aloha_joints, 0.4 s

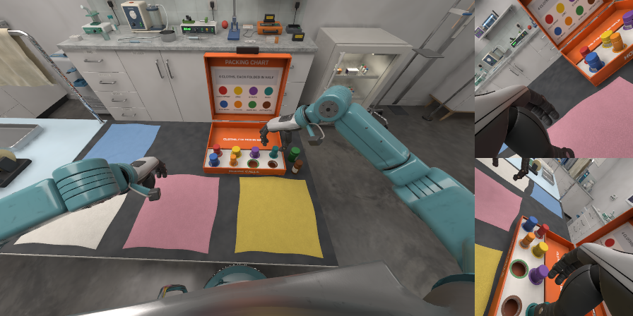R joints 49 43 -35 109 65 -75 -9, 510 -188 116, 3 0 -100, 62 78 2, 44, tips 15 17 124, 22 76 125, 4 77 125. L joints 53 54 -60 140 31 -91 69, 416 188 103, 1 0 -100, -100 7 -1, 50, tips 15 -14 124, 21 -79 125, 4 -79 125. Torso joints 277. Base. Head -8 52. Camera 155 -11 525, 61 -9 -79, -14 -99 0
[0.929, 0.942, -1.047, 2.451, 0.548, -1.582, 1.196, 0.52, 0.015, -0.014, 0.124, 0.021, -0.079, 0.125, 0.004, -0.079, 0.125, 0.847, 0.755, -0.608, 1.897, 1.139, -1.316, -0.166, 0.46, 0.015, 0.017, 0.124, 0.022, 0.076, 0.125, 0.004, 0.077, 0.125, 0.277, 0.000, 0.000, 0.000, -0.139, 0.907]

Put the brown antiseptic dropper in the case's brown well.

[0.930, 0.942, -1.047, 2.451, 0.547, -1.584, 1.196, 0.52, 0.015, -0.015, 0.124, 0.021, -0.079, 0.125, 0.004, -0.079, 0.125, 0.781, 0.907, -0.530, 1.844, 1.453, -1.341, -0.576, 0.46, 0.015, 0.017, 0.125, 0.021, 0.075, 0.125, 0.004, 0.076, 0.125, 0.277, 0.000, 0.000, 0.000, -0.139, 0.907]
